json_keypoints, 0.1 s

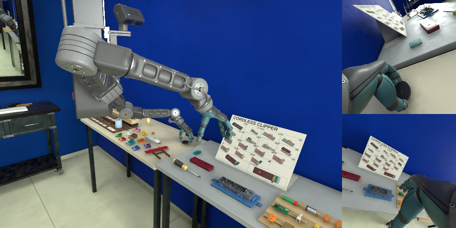R 392 -509 1217, 0 0 -100, 100 0 0, 96, tips 15 -12 123, 21 106 124, 4 106 125, -13 107 122. L 620 136 884, 0 -1 -100, -65 76 -1, 46, tips 15 -15 124, 24 -76 125, 6 -76 125, -10 -40 61. Base. Camera -50 -1126 1534, 38 88 -30, 92 -39 3
{"right": {"points": [391.9, -509.1, 1337.3, 333.8, -509.0, 1217.3, 449.8, -508.9, 1217.3], "thumb": [14.9, -12.0, 123.1], "index": [21.1, 105.7, 124.2], "middle": [3.9, 106.3, 125.3], "ring": [-12.5, 106.7, 121.6]}, "left": {"points": [620.0, 137.7, 1003.7, 598.3, 161.3, 883.5, 641.1, 111.5, 883.9], "thumb": [15.1, -15.0, 124.3], "index": [23.7, -75.8, 125.2], "middle": [6.2, -75.5, 125.2], "ring": [-10.1, -40.3, 60.6]}, "base": [0.0, 0.0, 0.000]}

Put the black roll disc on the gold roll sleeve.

{"right": {"points": [392.0, -509.1, 1337.3, 333.9, -509.0, 1217.3, 449.9, -508.9, 1217.3]}, "left": {"points": [611.1, 146.7, 1019.9, 593.9, 164.3, 899.8, 627.6, 126.5, 900.1], "thumb": [15.9, -25.5, 123.3], "index": [23.0, -70.5, 124.3], "middle": [6.2, -70.8, 124.2], "ring": [-10.1, -40.8, 58.0]}, "base": [0.1, -0.1, 0.000]}
